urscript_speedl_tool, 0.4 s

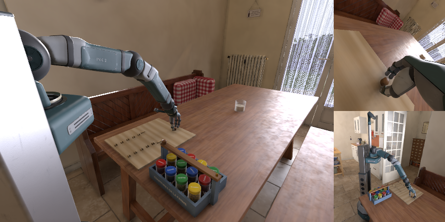R 42 531 988, 0 100 0, 52 0 85, 32, tips 15 23 125, 24 70 125, 6 71 125. Base. Camera 1303, -1 39 92, 100 2 0

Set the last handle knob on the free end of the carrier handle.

speedl(in_tool([0.000, 0.000, 0.012, 0.00, 0.00, 0.00]), a=5)
rq_move(174)
set_thumb([0.000, 0.009, 0.000])
set_index([-0.002, -0.007, 0.000])
set_middle([0.000, -0.006, 0.000])
set_base([0.000, 0.000, 0.000])
